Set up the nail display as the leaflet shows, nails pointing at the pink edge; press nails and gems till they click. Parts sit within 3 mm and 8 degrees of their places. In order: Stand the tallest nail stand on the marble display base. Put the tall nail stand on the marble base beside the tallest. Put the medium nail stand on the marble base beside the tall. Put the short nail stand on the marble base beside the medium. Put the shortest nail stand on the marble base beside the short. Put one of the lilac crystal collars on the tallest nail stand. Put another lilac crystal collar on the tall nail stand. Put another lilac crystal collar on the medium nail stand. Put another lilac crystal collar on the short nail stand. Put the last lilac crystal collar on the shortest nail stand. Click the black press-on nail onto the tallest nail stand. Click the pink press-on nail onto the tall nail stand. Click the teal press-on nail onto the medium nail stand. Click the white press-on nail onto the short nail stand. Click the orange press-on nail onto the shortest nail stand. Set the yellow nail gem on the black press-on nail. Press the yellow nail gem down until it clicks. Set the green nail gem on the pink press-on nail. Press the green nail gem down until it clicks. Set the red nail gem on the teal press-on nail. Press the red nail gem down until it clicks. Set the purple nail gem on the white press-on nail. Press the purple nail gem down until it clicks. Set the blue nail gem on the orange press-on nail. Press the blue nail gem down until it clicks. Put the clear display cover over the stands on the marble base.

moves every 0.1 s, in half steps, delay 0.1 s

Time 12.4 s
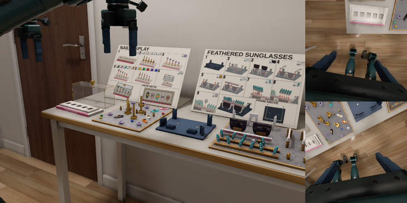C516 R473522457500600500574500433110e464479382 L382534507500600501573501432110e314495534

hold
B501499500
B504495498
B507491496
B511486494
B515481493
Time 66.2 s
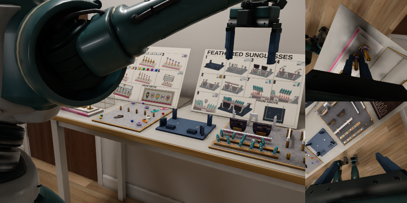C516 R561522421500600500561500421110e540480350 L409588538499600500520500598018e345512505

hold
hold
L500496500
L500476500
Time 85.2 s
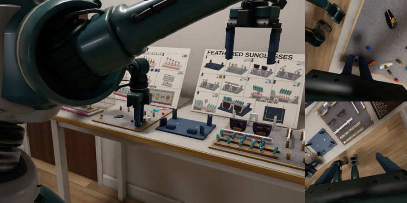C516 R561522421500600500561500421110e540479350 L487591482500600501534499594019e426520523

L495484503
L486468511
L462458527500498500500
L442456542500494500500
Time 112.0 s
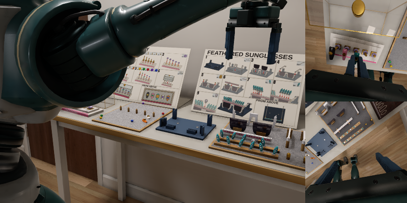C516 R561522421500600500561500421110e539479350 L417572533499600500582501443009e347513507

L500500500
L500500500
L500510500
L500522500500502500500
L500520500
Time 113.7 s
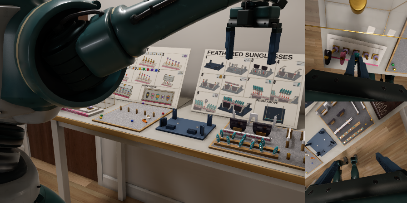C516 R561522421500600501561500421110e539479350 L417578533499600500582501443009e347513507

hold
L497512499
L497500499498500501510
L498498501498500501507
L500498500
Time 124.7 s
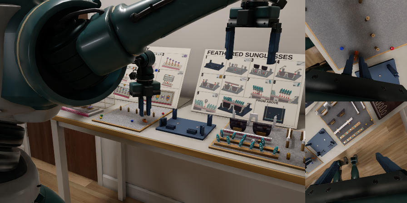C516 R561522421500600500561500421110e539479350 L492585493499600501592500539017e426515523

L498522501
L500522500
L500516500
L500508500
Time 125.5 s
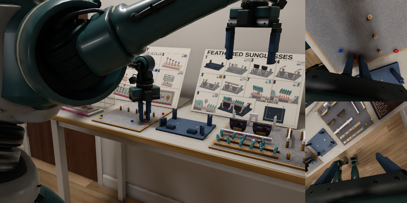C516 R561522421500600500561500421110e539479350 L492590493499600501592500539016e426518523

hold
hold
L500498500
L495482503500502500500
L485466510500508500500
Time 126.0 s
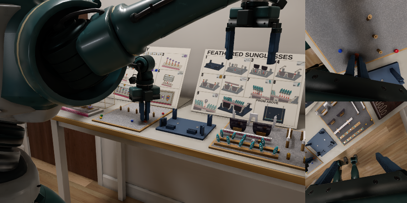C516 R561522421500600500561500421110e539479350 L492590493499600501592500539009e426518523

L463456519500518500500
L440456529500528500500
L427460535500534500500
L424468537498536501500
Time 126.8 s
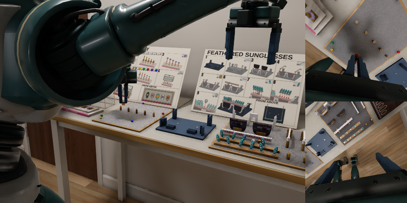C516 R561522421500600500561500421110e539479350 L468575505501600501600499500009e397511528

L425488539499536503500
L425490539498536501500
L424492537500536500500
L426496536500536500500
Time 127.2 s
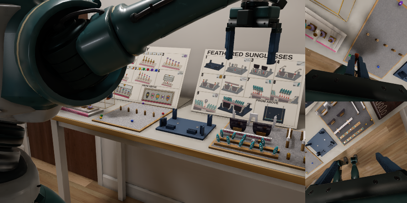C516 R561522421500600500561500421110e539479350 L452572513500600500596500473009e378511525

L427504538501536502500
L430512536501534502500
L448522526500526500500
L466528517500518500500
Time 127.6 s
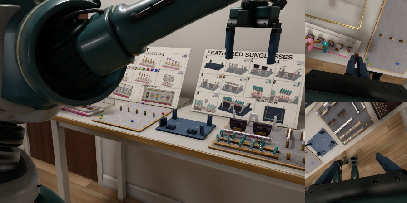C516 R561522421500600500561500421110e539479350 L436573521500600500586501450009e361512518

L484520508
hold
hold
hold
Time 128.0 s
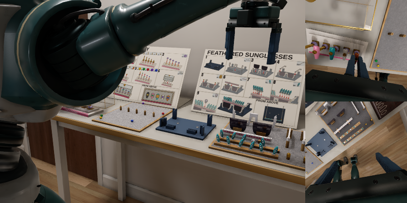C516 R561522421500600500561500421110e539479350 L432577523500600500582500443009e357513515

L502510499
L502520499500502500500
L500520500
L500514500
L500510500
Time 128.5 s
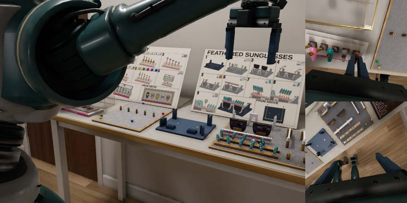C516 R561522421500600500561500421110e539479350 L432580523499600500582501442009e358513515

L500510500
hold
hold
hold
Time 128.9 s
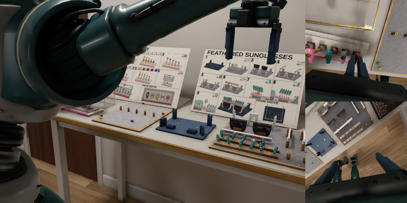C516 R561522421500600500561500421110e539479350 L432582523499600500582501442009e358513516

L500508500
L500514500
L500520500
L500526500
L500526500
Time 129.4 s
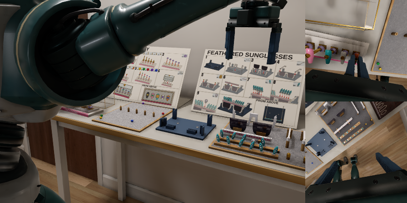C516 R561522421500600500561500421110e539479350 L432582523500600501582501442009e358513516

hold
hold
hold
L500508500
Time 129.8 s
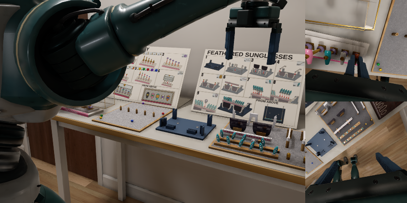C516 R561522421500600500561500421110e539479350 L432583523500600501582501442009e359513516

L500496500498500501510
L500494500498500501507
hold
hold
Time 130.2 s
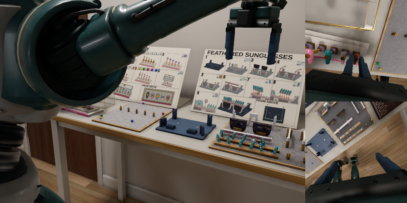C516 R561522421500600500561500421110e539479350 L432582523499600500582501442016e359513516

L500498500
L503486493500496500500
L509476485500492500500
L522480467500482500500
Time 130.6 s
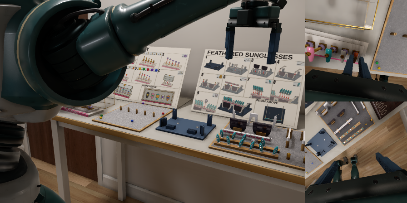C516 R561522421500600500561500421110e539479350 L432580522499600500583501444016e359513516

L533490452500470500503
L539502442500464500500e542496525
L541510438500462500500e552494528
L542518437500462500500e561500527
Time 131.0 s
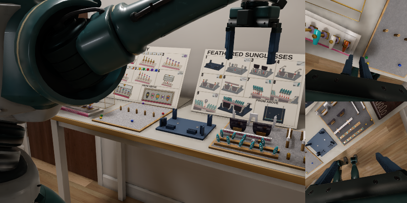C516 R561522421500600500561500421110e540479350 L439578512499600501593501463019e364513519

L540524441500464500500e562504526
L530528454500472500500
L520528468499480498500
L509520485499490498500
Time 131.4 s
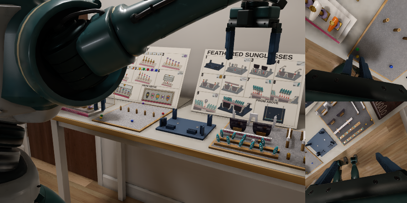C516 R561522421500600500561500421110e539479350 L447584501499600501599501485019e377513524

hold
hold
hold
L501516502
L501530502
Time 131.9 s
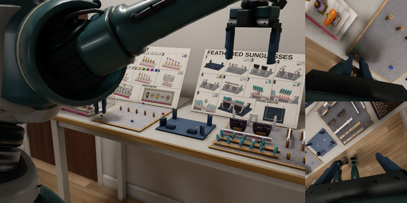C516 R561522421500600500561500421110e539479350 L448585499500600501599500488019e379514525

L500530500
L500520500
L499510498
L500504500
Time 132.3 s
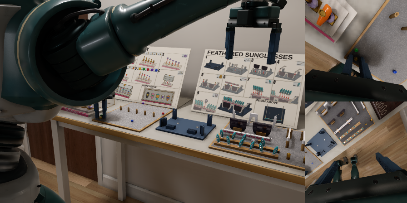C516 R561522421500600500561500421110e539479350 L448591500500600501599500488019e380515525

hold
L500500500500500500481
L500500500
hold
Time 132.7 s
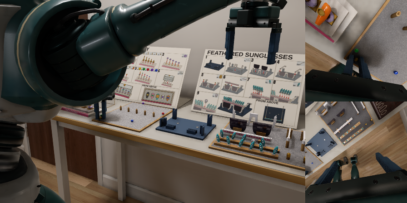C516 R561522421500600500561500421110e539479350 L448591500500600501599500488011e380516525

hold
L500498500
L496484505
L489466512
L471452528
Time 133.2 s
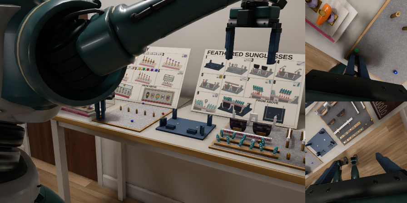C516 R561522421500600500561500421110e539479350 L448590500500600501599500488010e380515525

L453448542500498500500
L440450555
L436454560
L433458565
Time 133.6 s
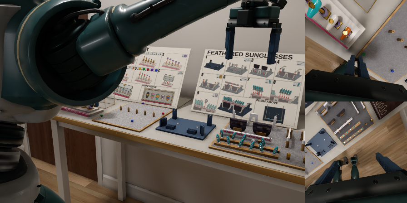C516 R561522421500600500561500421110e539479350 L439580508500600500599500489010e365513520

L434460567501498502500
L431464566
L429468567
L430472569501498502500e460510460
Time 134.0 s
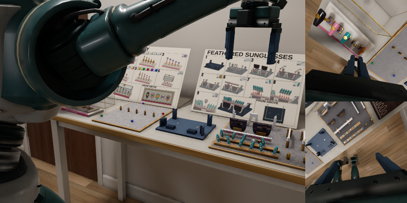C516 R561522421500600500561500421110e539479350 L424571522500600500599500490010e350513509

L432476568e467512467
L431484566500498500500e474510471
L433492562
L451506549
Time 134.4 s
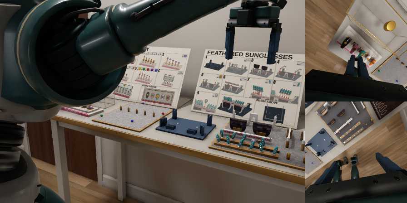C516 R561522421500600500561500421110e540479350 L409566536500600500600500491010e342515502

L471516528
L487514513
hold
hold
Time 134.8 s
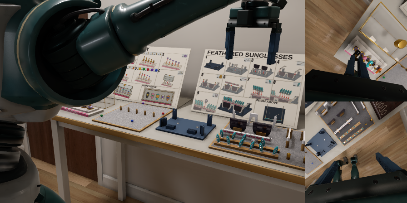C516 R561522421500600500561500421110e540479350 L402568543500600500600500491010e340515500

hold
L500512500
L500522500
L500520500
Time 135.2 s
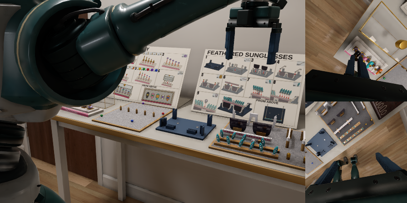C516 R561522421500600500561500421110e539479350 L402569543500600500600500491010e340515500

L500512500
L500508500
L500506500
L500504500
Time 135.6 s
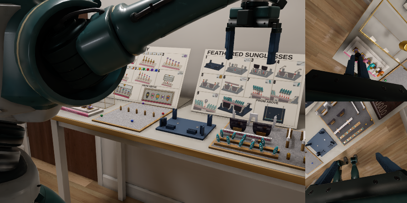C516 R561522421500600500561500421110e539479350 L402572543500600500600500491010e340515500

hold
hold
L500502500500500500510
L500502500500500500507
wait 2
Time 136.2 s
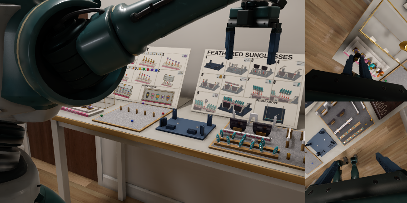C516 R561522421500600500561500421110e539479350 L402572543500600500600500491017e340515500

L500494500
L500482500
L500480500500500500483
hold
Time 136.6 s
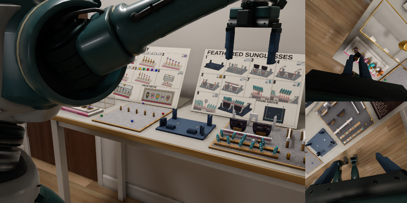C516 R561522421500600500561500421110e539479350 L402571543500600500600500491017e340515500

hold
hold
L500504500
L500510500
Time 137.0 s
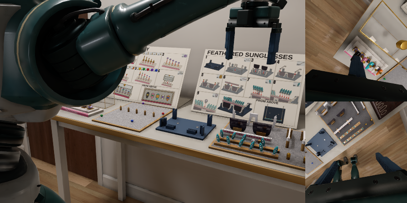C516 R561522421500600500561500421110e539479350 L402569543500600500600500491000e340515499

L500514500
L500516500
L500522500
L498526501
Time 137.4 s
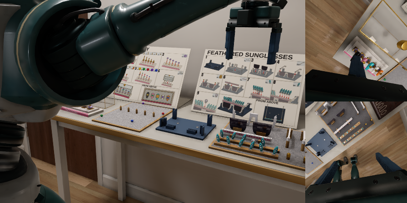C516 R561522421500600500561500421110e539479350 L402570543500600501600500491000e340514500

L497526499
hold
hold
L497510499
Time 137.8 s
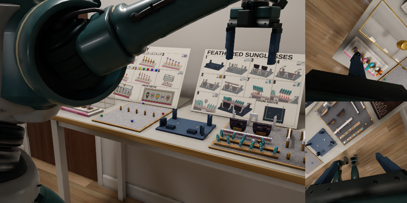C516 R561522421500600501561500421110e540479350 L402571543500600501600500491000e340514500

L501492497
L514482489e506506506
L532476472500498500519
L554486455
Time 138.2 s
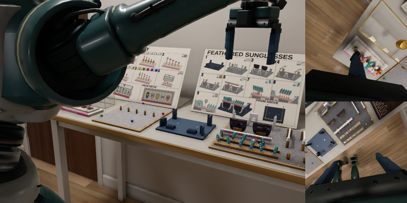C516 R561522421500600500561500421110e539479350 L403569542500600500600500491000e341515500

L570500443
L577510438500498500500
L579518435
L577524436500498500500
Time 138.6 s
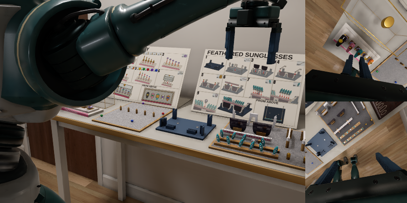C516 R561522421500600500561500421110e539479350 L414568533499600500600501492019e346514506

L576528437
L574530438499498498500
L572534439499498498500
L568540444e579498544
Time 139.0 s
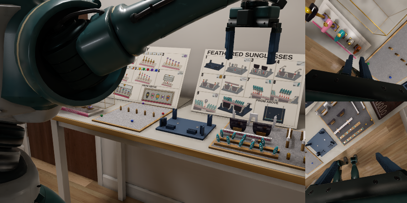C516 R561522421500600500561500421110e539479350 L433574518499600501600501494019e358512516

L563544450500498500500e580498539
L545542463
L526536478
L511522491
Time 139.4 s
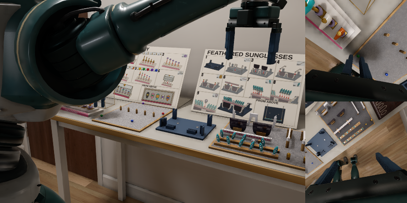C516 R561522421500600500561500421110e540479350 L445582508499600501600501495019e375513524

L502508496499500498500
hold
hold
L501516502500498500500
